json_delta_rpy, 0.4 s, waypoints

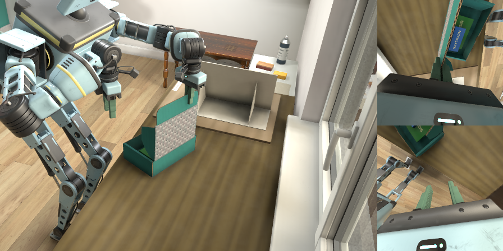R 422 -265 307, 1 1 -100, 78 -62 0, 40. L 603 -13 271, 2 -1 -100, -95 32 -2, 2. Base. Camera 1047 -1182 1002, -29 78 -56, 92 39 7

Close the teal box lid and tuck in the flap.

{"right": {"position": {"x": 0.0, "y": 0.4, "z": 0.1}, "rotation": {"roll": 0.0, "pitch": 0.2, "yaw": -0.6}}, "left": {"position": {"x": -8.0, "y": 2.7, "z": -3.6}, "rotation": {"roll": -4.6, "pitch": -14.1, "yaw": 0.2}, "grip": 0.00}, "base": {"forward": 0.0, "left": 0.1, "turn_left": 0.0}}
